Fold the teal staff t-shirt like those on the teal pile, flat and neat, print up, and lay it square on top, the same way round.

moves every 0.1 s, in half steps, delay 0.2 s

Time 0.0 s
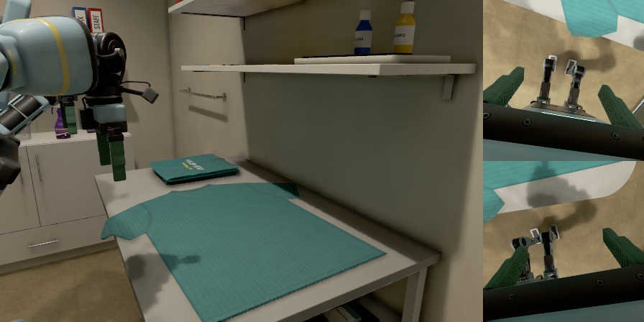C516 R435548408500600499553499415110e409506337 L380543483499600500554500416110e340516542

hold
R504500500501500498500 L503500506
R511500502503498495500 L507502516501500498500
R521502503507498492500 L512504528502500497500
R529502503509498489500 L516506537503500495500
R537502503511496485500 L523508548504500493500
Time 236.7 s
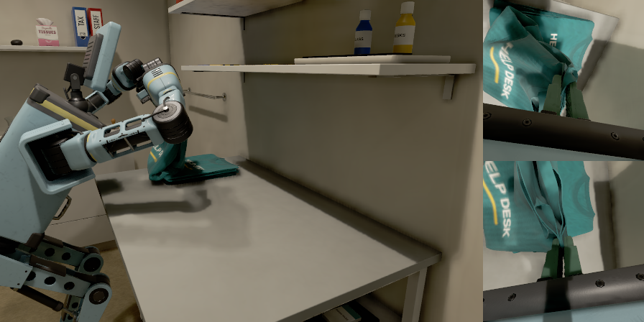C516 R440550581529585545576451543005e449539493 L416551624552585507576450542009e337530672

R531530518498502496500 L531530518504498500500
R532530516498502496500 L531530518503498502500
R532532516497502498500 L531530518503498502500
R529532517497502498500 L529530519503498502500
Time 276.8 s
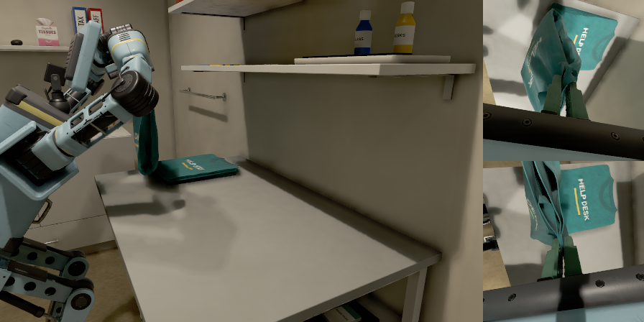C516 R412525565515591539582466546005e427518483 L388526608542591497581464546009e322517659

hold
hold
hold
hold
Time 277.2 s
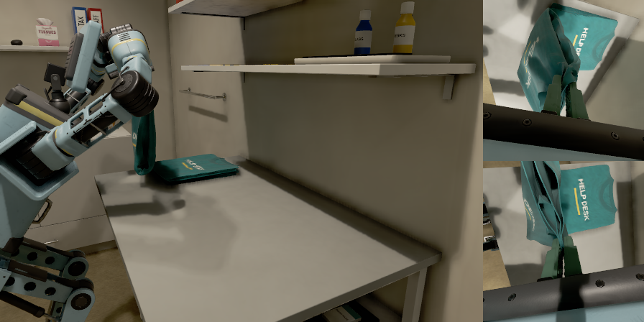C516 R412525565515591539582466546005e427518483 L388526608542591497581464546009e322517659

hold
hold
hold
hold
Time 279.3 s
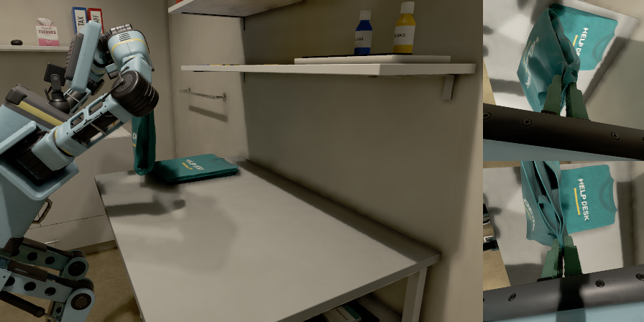C516 R412525565515591539582466546005e427518483 L388526608542591497581464546009e322517659

R513504510499492495500 L495502497
R515504511500490493500 L495504497499498502500
R516506512501488491500 L496508495499496502500
R517510510501486491500 L496512495496496502500
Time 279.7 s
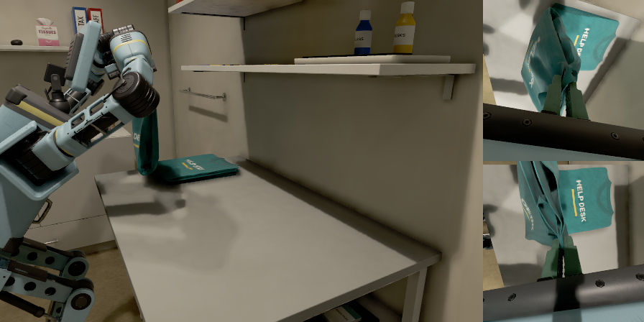C516 R414526566516590540579464550005e427518484 L387527607542591497581464547009e322518659

R517514510499486490500 L498514496496496502500
R514520508499488490500 L498522499
R509530508501490491500 L498530499498498499500
R508542507502492492500 L498540499499498497500
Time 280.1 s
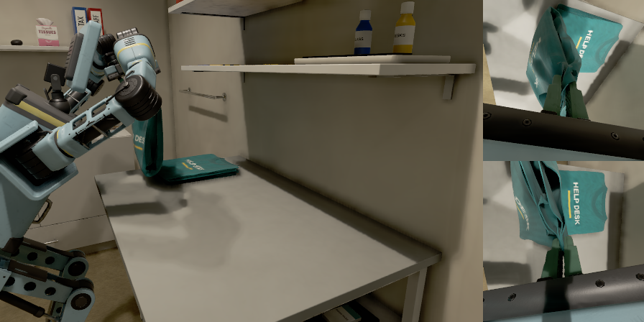C516 R418528568518589541571459557005e429521485 L386529607540591496580467550009e322518659

R509548505501494494500 L503548499502500497500
R517544510501498494500e509520492 L513544505506500494500
R529534517502502492500e506514497 L524534514507498492500
R539528520503502490500e506514501 L537528524508498491500
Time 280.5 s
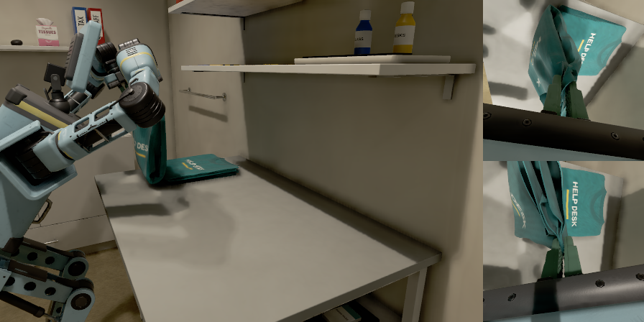C516 R421538570522588543564454561005e432527483 L386539606542591497579464550009e321523663

R544526523503502490500 L545526526508500491500
R544526523502502492500 L545526526508498493500
R538526522500504496500 L542524524508498493500
R535526520499504497500 L540524523507498495500
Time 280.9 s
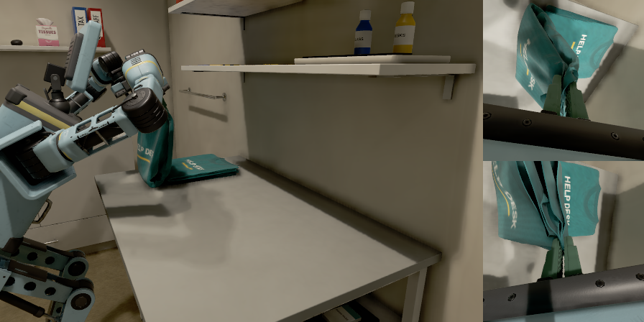C516 R429544575528585544562449559005e433530484 L395546611548588503576457548009e323527664

R535526520499504497500 L539524525506498497500e509508501
R536526518499504497500 L540526523506498497500
R534526517499504497500 L538526522506498494500
R532528516501506498500 L538528522504498498500
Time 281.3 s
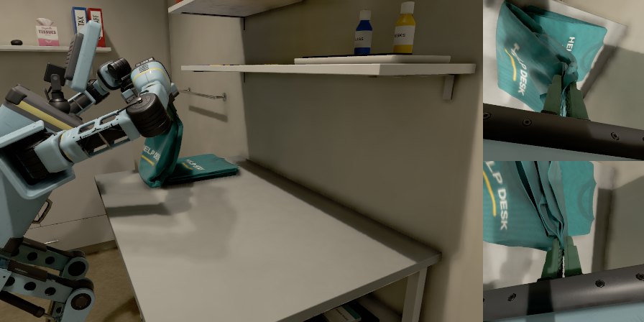C516 R436549579530585543563448558005e434533486 L402551616550586508574453547009e325529664

R529530517500506500500 L537528524502498501500
R530530515499506502500 L535530523502498501500
R529530514497506501500 L535530520502498501500
R527530513497506501500e501508510 L535530520502498501500
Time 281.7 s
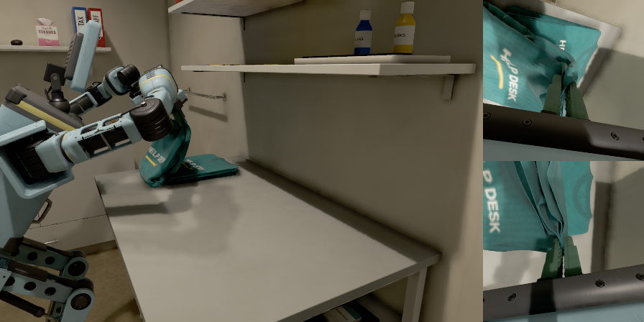C516 R444556583533585541565448556005e435536489 L411557621551585511573450547009e328532664

R527530513499504502500e501508510 L535532520502498504500e516512496
R527530513499504502500 L534530522e515508495
R526532515499506502500 L535530520501498503500
R526532515496506502500 L535532520501498505500
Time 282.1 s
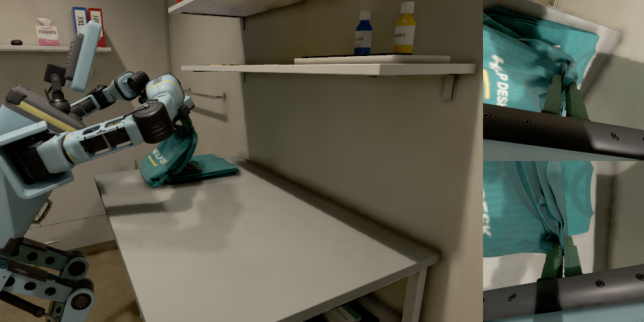C516 R450562586533586539568450554005e436539492 L418564626549586513574451547009e332536663

R527532513495506504500 L535532520500498507500
R525532512494508506500 L535532520500498507500
R525532512493508505500 L534532522502498508500
R524532514493506505500 L533532519501498510500
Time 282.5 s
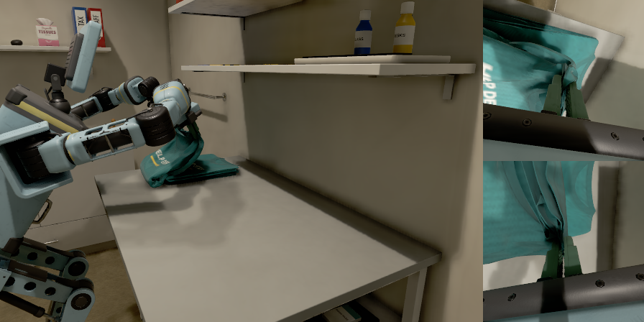C516 R456570589532588535571453552005e436542496 L426571630545588514575454548009e337539661

R524534514493506505500 L533534519499498509500
R524534514493508505500 L533534519499498509500
R524532514493508505500 L531532518501498510500
R524532511494506506500 L529530517501500510500e530506476
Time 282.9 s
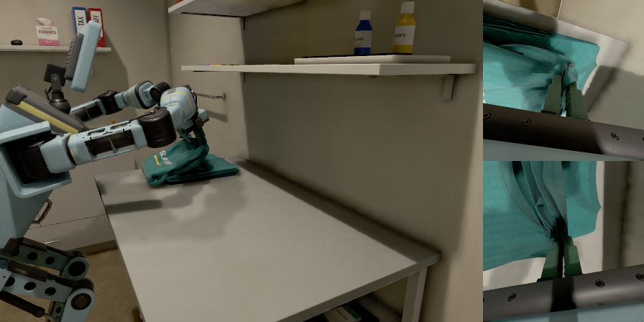C516 R462578592530592527577460550005e435545504 L434579635537592515578461549009e345543656

R524532511495504509500 L529530517498502511500e531508474
R521528512494504510500 L526528515498500512500e532510472
R518528513493504512500 L523528513498500512500
R517522510494502510500 L521522512498502511500
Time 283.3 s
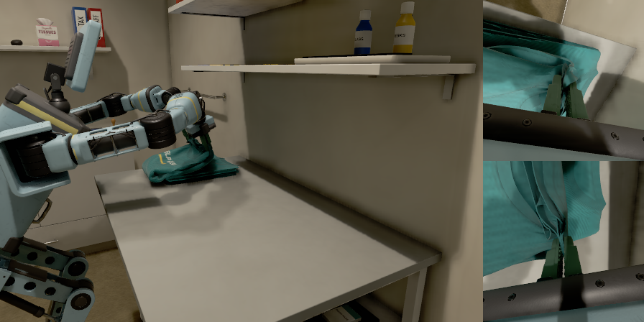C516 R467585595525594521581467549005e434548511 L441586639529595514581468548009e352545651

R515520506496502507500 L517520510498502508500
R512516507497502505500 L516516509498500508500
R510514506497502505500 L512514507499500506500
R509512505497502505500 L510512506500500504500
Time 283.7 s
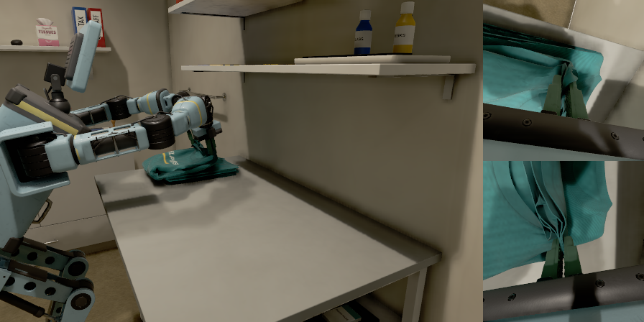C516 R470589597519597517584475548005e432550517 L445591641522597512584475548009e357547646

R507510504497500505500 L507510504500500504500
L503504502
hold
hold
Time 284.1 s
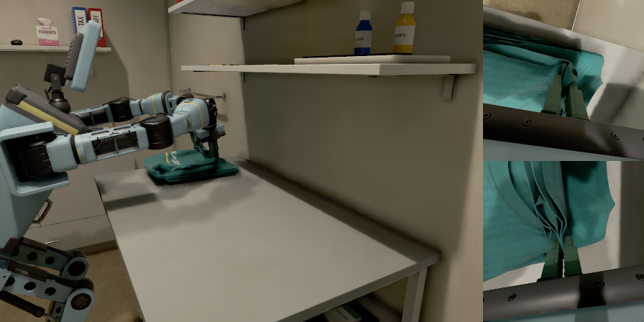C516 R472592598515598515585479548005e430551522 L447593642518598511585479548009e361548642

R500500500
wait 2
L502500501
hold
L502502501
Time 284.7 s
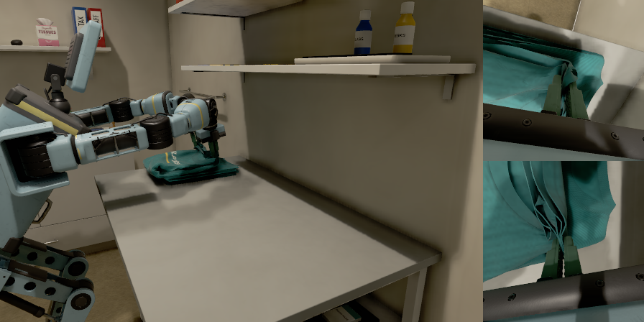C516 R472592598515598515585480549005e430551522 L447593642517598511585479548009e361548641

hold
hold
hold
hold
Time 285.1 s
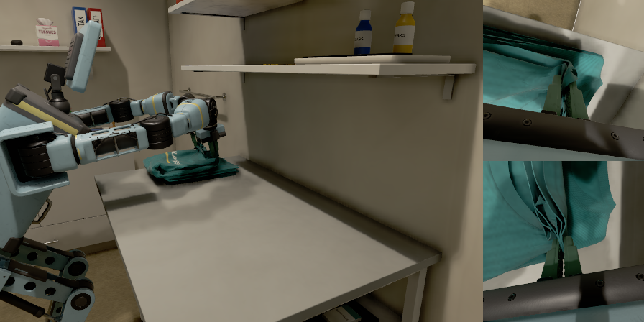C516 R472592598515598515585480549005e430551522 L447594642517598511585479548009e361549641

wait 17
Re498482499
Re497470498
Re496466500
Re493468500 Le500500500
R500500500e491468504
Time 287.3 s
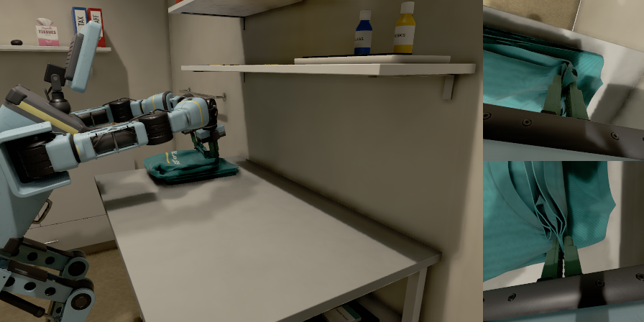C516 R472592598515598515585480549005e429548522 L447594642517598511585479548009e361549641

Re490468506
Re489472503
Re487470506 L500498500
Re487474511
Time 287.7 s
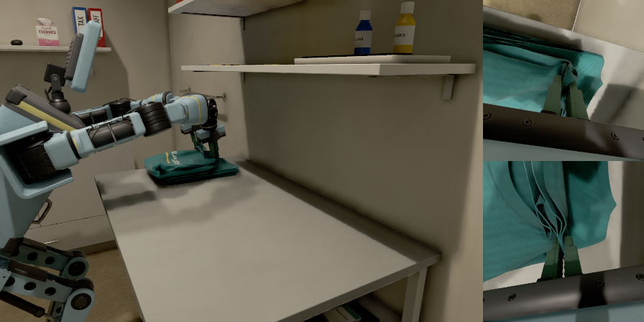C516 R472592598515598515585479549005e428541522 L447594642517598511585479548009e361549641

R501500498e487476511
Re486476513
Re484476512
Re485480514
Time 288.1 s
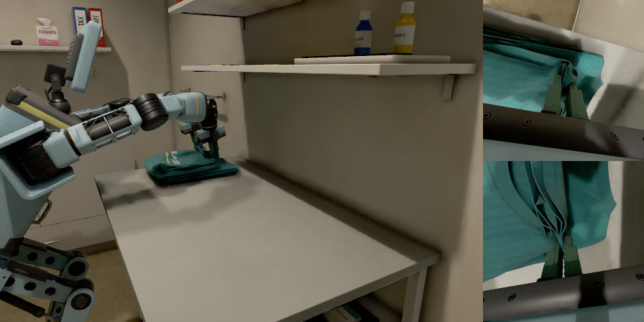C516 R472592598515598515585479549005e425535524 L447594642517598511585479548009e361549641

Re482480515
R500500500498502499500e482484515
Re487490511
hold
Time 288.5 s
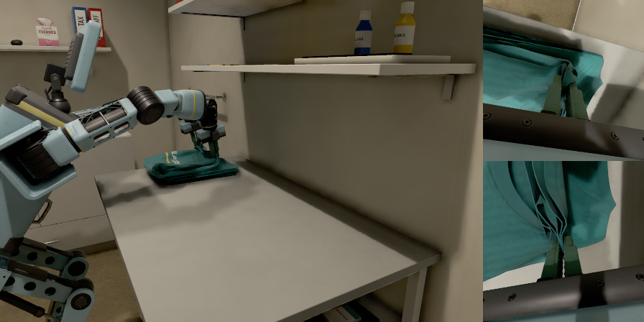C516 R472592598515598515585479548005e421530526 L447593642517598511585479548009e361549641

hold
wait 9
B501500500
B510500500
B523500500
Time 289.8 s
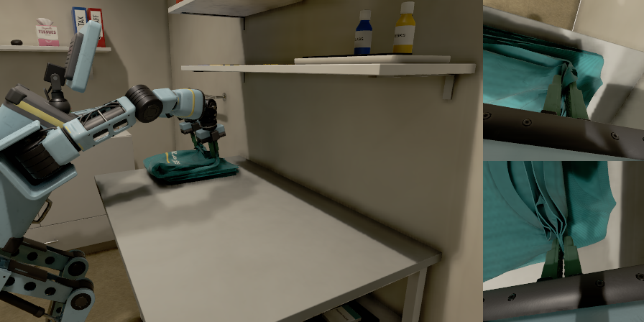C516 R472592598515598515585479548005e419529528 L447593642517598511585479548009e361549641

B533500500
B532500500
B520500500
hold
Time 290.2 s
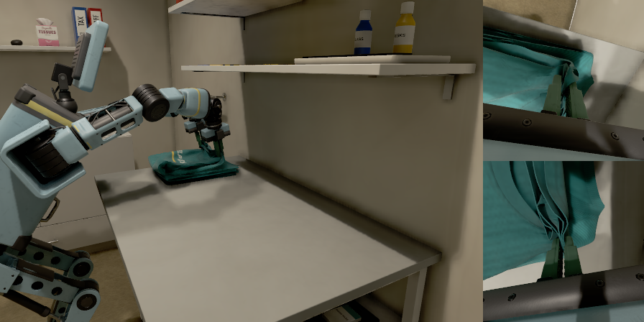C516 R479592602516598515585479548005e427529532 L454593647518598511585479548009e368549645

hold
hold
hold
hold
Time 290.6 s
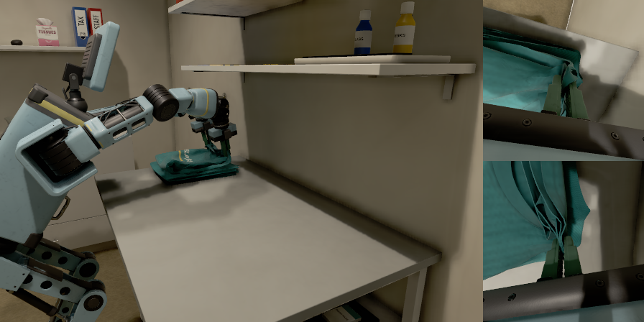C516 R483592605516598515585479548005e431529535 L459593649518598511585479548009e373549648

hold
hold
hold
hold
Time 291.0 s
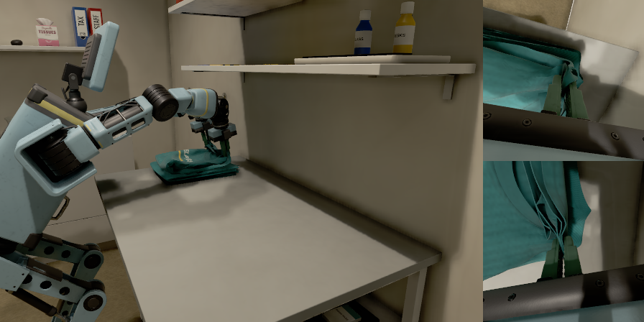C516 R484592605515598515585479548005e431529534 L459594649517598511585479548009e373549648

hold
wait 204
R502502501 L502502501
R505504503 L503506502501500498500
R509508505501500498500e505514499 L507510504
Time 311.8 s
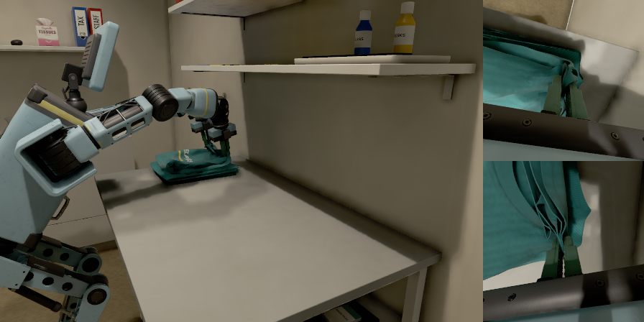C516 R484592605515598515585479548005e431529534 L459594649517598511585479548009e373549648

R512512507502500497500e509518501 L508510507501500498500
R512512507502500497500e508518502 L509510505502500497500
R512512507504500498500e507516500 L509512505
R512512507504500498500e506516501 L509514505502500497500
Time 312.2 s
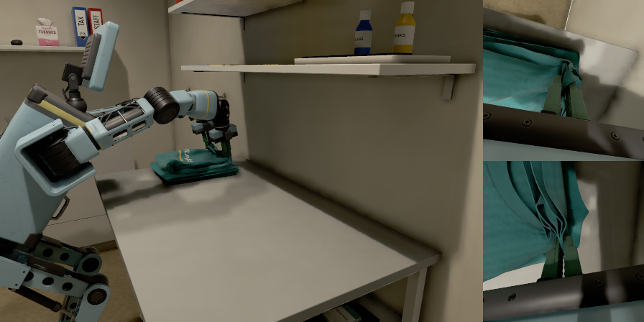C516 R485594606517597515585478548005e432532535 L460595650518598512585478548009e373550647

R512512507502500497500e508520502 L509514505
R512514507502500497500 L509514505502500497500
R512514507503500495500 L509514505
R510514506503500495500 L509516505501500498500
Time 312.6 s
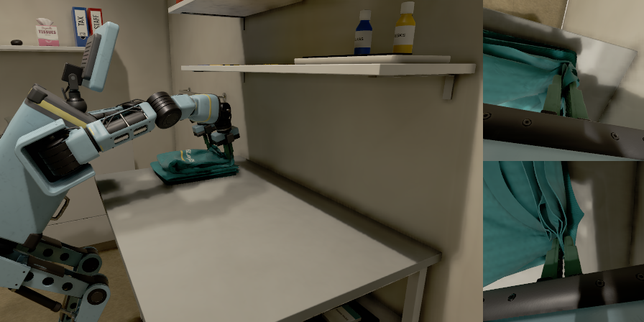C516 R488597607519597517584475548005e433536535 L462598651521597513584476548009e374551647

R509514505502500497500 L509514505502500497500
R509512505502500497500e508516498 L507512504
R507510504 L505510503
L504508500
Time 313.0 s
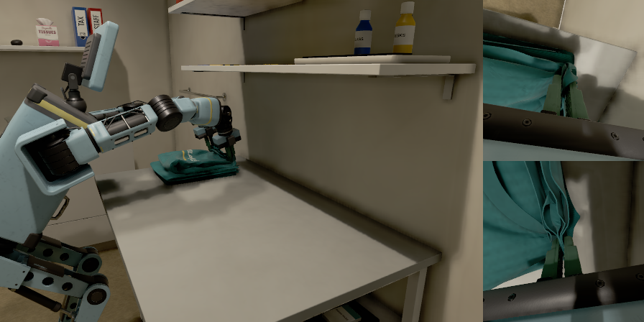C516 R490599608521596519584472547005e434538535 L463600652523596514584473548009e374553647

hold
hold
R503506502
hold
hold
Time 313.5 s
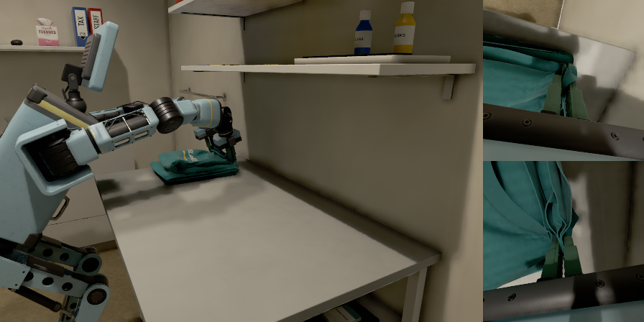C516 R491600608522596519583471547005e435540535 L464601652523596515584473548009e374553646

hold
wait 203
R500504500 L502504501
R498500499 L500500500
R498496499e507502492 L499496497
